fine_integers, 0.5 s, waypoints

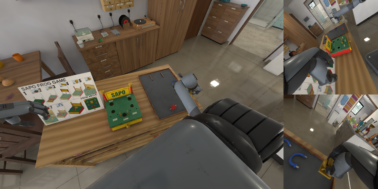R 297 -609 970, 1 -1 -100, -27 -96 1, 19, tips 17 27 123, 25 62 124, 6 63 125, -13 42 57. L 515 256 1157, -2 0 -100, -17 98 0, 35, tips 17 -21 123, 26 -72 125, 6 -73 124, -15 -73 121. Base. Head -33 54. Camera 112 -40 1596, 49 -32 -81, -55 -84 0
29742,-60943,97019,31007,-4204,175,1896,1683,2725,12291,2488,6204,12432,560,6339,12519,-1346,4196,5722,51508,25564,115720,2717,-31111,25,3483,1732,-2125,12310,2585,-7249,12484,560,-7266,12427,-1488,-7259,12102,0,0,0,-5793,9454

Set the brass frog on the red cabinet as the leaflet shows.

33556,-55557,103511,30620,6499,221,410,1887,4483,11838,2393,5452,12205,560,5133,12012,-1325,4121,5783,51463,25612,115733,2719,-31117,31,3484,1740,-2111,12311,2595,-7201,12479,560,-7303,12426,-1492,-7234,12118,2,0,1,-5780,9449
